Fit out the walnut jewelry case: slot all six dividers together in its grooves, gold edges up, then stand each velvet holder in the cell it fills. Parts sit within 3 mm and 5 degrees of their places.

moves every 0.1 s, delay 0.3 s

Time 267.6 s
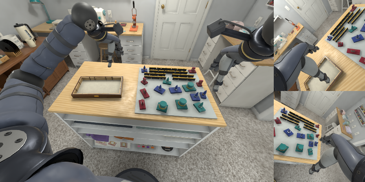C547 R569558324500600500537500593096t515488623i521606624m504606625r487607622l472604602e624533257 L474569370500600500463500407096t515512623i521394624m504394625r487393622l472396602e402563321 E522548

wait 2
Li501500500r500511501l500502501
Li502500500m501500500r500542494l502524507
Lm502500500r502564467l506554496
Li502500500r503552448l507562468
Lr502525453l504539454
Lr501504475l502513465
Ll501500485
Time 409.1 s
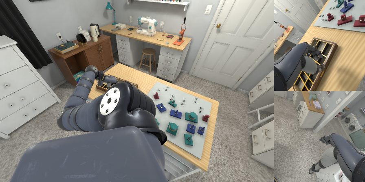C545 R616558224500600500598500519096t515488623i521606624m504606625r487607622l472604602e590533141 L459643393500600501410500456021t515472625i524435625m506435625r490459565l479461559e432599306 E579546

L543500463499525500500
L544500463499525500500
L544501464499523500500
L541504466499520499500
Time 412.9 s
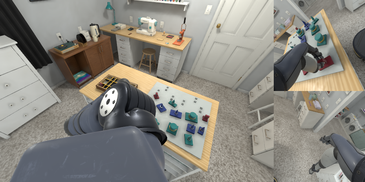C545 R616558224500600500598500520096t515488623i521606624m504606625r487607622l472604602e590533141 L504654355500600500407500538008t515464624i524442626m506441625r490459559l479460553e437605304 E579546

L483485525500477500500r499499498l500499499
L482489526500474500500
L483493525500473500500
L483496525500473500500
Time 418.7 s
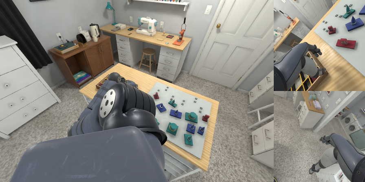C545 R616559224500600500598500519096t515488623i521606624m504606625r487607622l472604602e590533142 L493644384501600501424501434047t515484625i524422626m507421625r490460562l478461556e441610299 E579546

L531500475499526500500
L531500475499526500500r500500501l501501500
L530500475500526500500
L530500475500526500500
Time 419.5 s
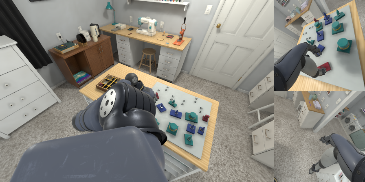C545 R616558224500600500598500520096t515488623i521606624m504606625r487607622l472604602e590533141 L521643361500600500400500508048t515485625i524422626m507421625r490460566l479461559e442607312 E579546

L531500472500526499500
L531500471500526500500
L532500469500525500500
L532502468499524500500
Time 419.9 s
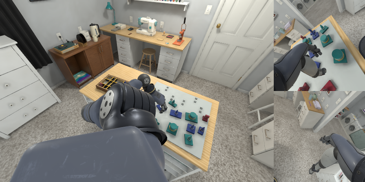C545 R616559224500600500598500520096t515488623i521606624m504606625r487607622l472604602e590533141 L534643349500600500411500546048t515485625i524422626m507421625r490460566l479461559e448607323 E579546

L532505468499523500500
L527508473500519500500
L518511482500513499500
L509510490499506499500
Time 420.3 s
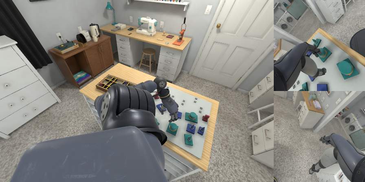C545 R616559224500600500598500519096t515488623i521606624m504606625r487607622l472604602e590533141 L548644336500600500436500576048t515485625i524422626m507421625r490460566l479461559e461607335 E579546

L503505496499502499500
hold
L500500500500500500500
hold
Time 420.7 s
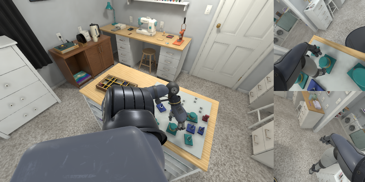C545 R616559224500600500598500519096t515488623i521606624m504606625r487607622l472604602e590533141 L556648328500600500453500588048t515485625i524422626m507421625r490460566l479461559e471608340 E579546

hold
hold
L500505499
L500511499501499499500
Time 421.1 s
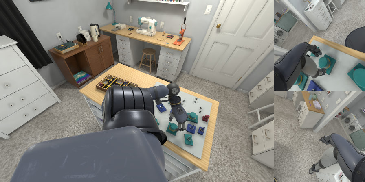C545 R616559224500600500598500520096t515488623i521606624m504606625r487607622l472604602e590533141 L557648327500600500454500589048t515485625i524422626m507421625r490460566l479461559e472608340 E579546

L501512499
L500510500500500500500
L500506500
hold
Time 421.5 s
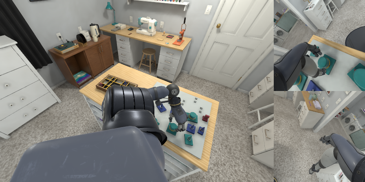C545 R616559224500600500598500520096t515488623i521606624m504606625r487607622l472604602e590533141 L557651327500600500453500588048t515485625i524422626m507421625r490460566l479461559e471609339 E579546

hold
hold
Lt500495500i500506500m500505500
hold
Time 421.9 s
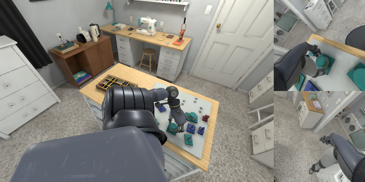C545 R616559224500600500598500520096t515488623i521606624m504606625r487607622l472604602e590533141 L557654327500600500453500588048t515485625i524422626m507421625r490460566l479461559e471610338 E579546

Lt500495500i500506500m500505500
Lt500495500i500506500m500505500
Lt501500500i500502500m500505500
Lm500502500
Lt501494499i499503499m500501499
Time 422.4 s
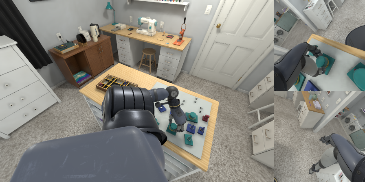C545 R616559224500600500598500519096t515488623i521606624m504606625r487607622l472604602e590533141 L557653327500600500453500588038t515480625i524428626m506426625r490460566l479461559e471610338 E579546

Lt500488498i499505499m500502499r500499498l500499498
Lt500487498i499506499m500503499r500500497l501500497
Lm500505499
Li499507499r500500497l501500497
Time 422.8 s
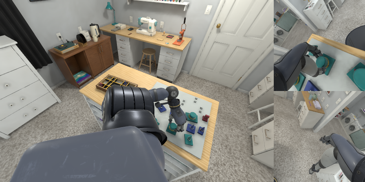C545 R616559224500600500598500519096t515488623i521606624m504606625r487607622l472604602e590533141 L557653327500600500453500588037t515481625i524429626m506428625r490460566l479461559e471610338 E579546

Lr500500497
Lt501488498l500500498
Lr500500497l500500498
Lm500505498l500500498
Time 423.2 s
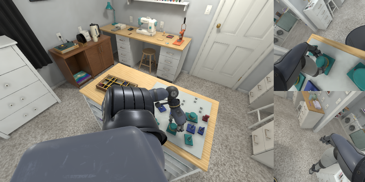C545 R616559224500600500598500519096t515488623i521606624m504606625r487607622l472604602e590533141 L557653327500600500453500588035t514479625i524429626m507428625r490460562l479461556e471610338 E579546

L499495501i499507498r500499497l500499498
L498487502500499500500l500499498
L491479509500496500500e491496501
L481475520500491500500
L471475530500485500500r499499499l500499499
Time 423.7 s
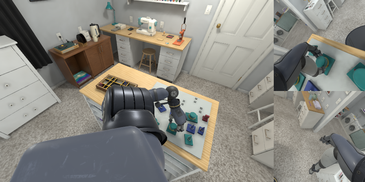C545 R616559224500600500598500520096t515488623i521606624m504606625r487607622l472604602e590533141 L557653327500600500453500588035t514479625i524429626m507429625r490460558l479460553e471609338 E579546

L464480538500481500500
L461486542500478500500
L461490543500476501500r500498499
L461494543500475501500
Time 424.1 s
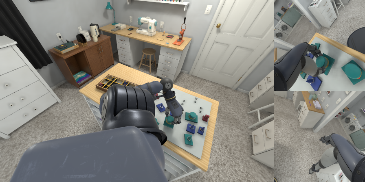C545 R616558224500600500598500520096t515488623i521606624m504606625r487607622l472604602e590533141 L549642336501600500441500581035t514479625i524430625m507429625r490459557l479459552e462606338 E579546

L461498542500474501500
L462500541500474501500
L462500541500474501500
L462501542501474500500
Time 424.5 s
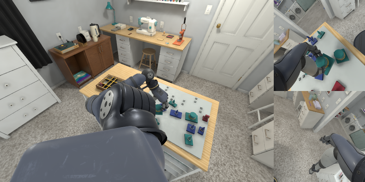C545 R616558224500600500598500520096t515488623i521606624m504606625r487607622l472604602e590533141 L532637354501600500417501556035t514479625i524430625m507429625r490458556l478459551e449604329 E579546

L462501541501474500500
L463501541500475501500
L462500542500475501500
L461501543501475500500
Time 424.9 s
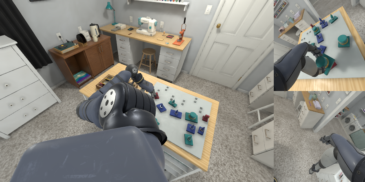C545 R616558224500600500598500520096t515488623i521606624m504606625r487607622l472604602e590533141 L515637372501600500402500519035t514479625i524430625m507429625r490457556l478459551e443603321 E579546

L460503544501475500500
L462506542500477501500
L465511539500481501500
L473515530501486501500
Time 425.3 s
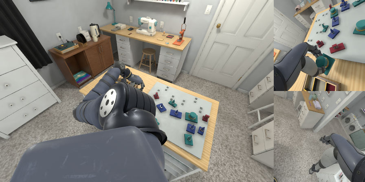C545 R616558224500600500598500520096t515488623i521606624m504606625r487607622l472604602e590533141 L498637390500600500402500481035t514479625i524430625m507429625r490457556l478459551e441603319 E579546

L484517519501491501500
L493513509501496500500
L498506503
hold
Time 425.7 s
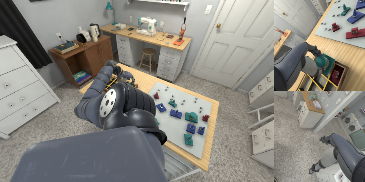C545 R616558224500600500598500520096t515488623i521606624m504606625r487607622l472604602e590533141 L483642406500600500411500454035t514479625i524430625m507429625r490457556l478459551e442602322 E579546

hold
hold
L501502499500499502500
L502504499499498503500
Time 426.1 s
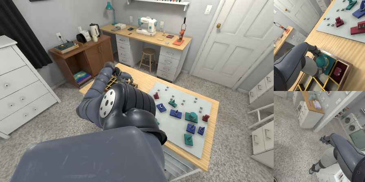C545 R616558224500600500598500519096t515488623i521606624m504606625r487607622l472604602e590533141 L481645409500600500413500450035t514479625i524430625m507429625r490457556l478459551e443602323 E579546

L502504499
L501504500
L500505500
L500505500
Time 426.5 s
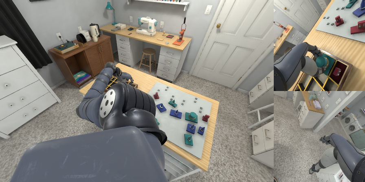C545 R616558224500600500598500520096t515488623i521606624m504606625r487607622l472604602e590533141 L481646408498600500414498449035t514479625i524430625m507429625r490457556l478459551e443602322 E579546

hold
hold
hold
L499501500
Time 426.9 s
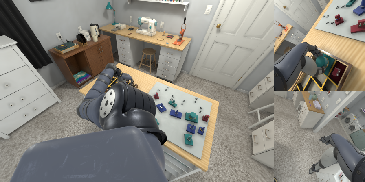C545 R616558224500600500598500520096t515488623i521606624m504606625r487607622l472604602e590533141 L481648409497600500414498449035t514479625i524430625m507429625r490457556l478459551e443603322 E579546

L499503500
L499505499
L499505499
L500505500
